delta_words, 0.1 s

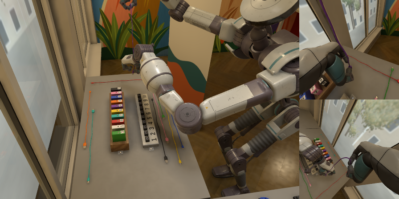R -110 376 1286, -1 100 0, -78 -1 -63, 0, tips 22 47 134, 28 67 137, 9 55 79. L -107 741 1234, 8 96 28, 90 6 -44, 10, tips 24 -37 133, 26 -80 136, 9 -54 93. Base. Camera 880, 0 61 79, 100 0 0

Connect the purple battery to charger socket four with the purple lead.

R near 1 open 1t506524484i505477483m500500500 L right 3 down 1 away 4 tipaway 0 open 1t500501500i500500499m500500500
